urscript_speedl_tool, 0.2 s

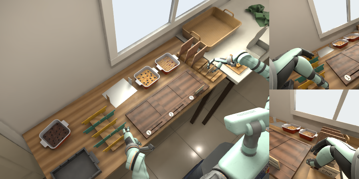R 508 1101 856, -46 83 -31, -64 -8 76, 24, tips 12 21 105, 18 57 106, 4 57 105. L -7 984 351, 25 88 41, 63 17 -75, 81, tips 13 10 103, 18 -89 104, 3 -89 105. Base. Camera 1217, 0 85 53, 100 0 0

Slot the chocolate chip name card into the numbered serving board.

speedl(in_tool([-0.166, 0.055, -0.090, 0.05, -0.01, -0.12]), a=5) # right
rq_move(179) # right
set_thumb([0.000, 0.000, 0.000]) # right
set_index([0.000, 0.000, 0.000]) # right
set_middle([0.000, 0.000, 0.000]) # right
speedl(in_tool([0.000, 0.000, 0.000, 0.00, 0.00, 0.00]), a=5) # left
rq_move(0) # left
set_thumb([0.000, 0.000, 0.000]) # left
set_index([0.000, 0.000, 0.000]) # left
set_middle([0.000, 0.000, 0.000]) # left
set_base([0.000, 0.000, 0.00])
